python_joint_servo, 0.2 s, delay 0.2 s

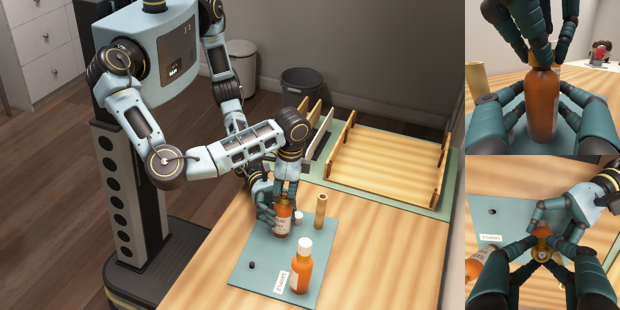R joints 52 27 -53 90 -125 104 127, 501 -139 138, 0 -1 -100, -17 98 -1, 12, tips 19 -15 130, 19 13 130, -19 5 130, -19 -7 130. L joints 13 2 -56 68 -138 -18 -118, 498 -143 73, 74 -67 0, -67 -74 1, 41, tips 19 28 130, 19 -30 131, -19 -30 131, -19 28 131. Torso joints 697. Base. Camera 770 -1023 953, -35 72 -60, 90 43 0
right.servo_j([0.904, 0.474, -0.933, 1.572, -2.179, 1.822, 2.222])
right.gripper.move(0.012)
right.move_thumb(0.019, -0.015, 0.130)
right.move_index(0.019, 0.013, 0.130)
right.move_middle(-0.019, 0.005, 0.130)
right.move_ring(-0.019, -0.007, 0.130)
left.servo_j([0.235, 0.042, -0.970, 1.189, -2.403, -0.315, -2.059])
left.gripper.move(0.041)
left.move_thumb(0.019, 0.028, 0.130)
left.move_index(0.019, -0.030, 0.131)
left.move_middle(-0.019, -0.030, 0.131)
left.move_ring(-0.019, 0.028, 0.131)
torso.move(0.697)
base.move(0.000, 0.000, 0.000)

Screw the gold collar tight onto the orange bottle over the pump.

right.servo_j([0.863, 0.445, -0.870, 1.563, -2.234, 1.854, 2.688])
right.gripper.move(0.000)
right.move_thumb(0.018, -0.006, 0.127)
right.move_index(0.020, 0.000, 0.124)
right.move_middle(-0.018, -0.001, 0.127)
right.move_ring(-0.018, -0.001, 0.128)
left.servo_j([0.233, 0.038, -0.969, 1.188, -2.405, -0.314, -2.065])
left.gripper.move(0.026)
left.move_thumb(0.019, 0.006, 0.123)
left.move_index(0.019, 0.006, 0.116)
left.move_middle(-0.019, 0.006, 0.116)
left.move_ring(-0.019, -0.006, 0.116)
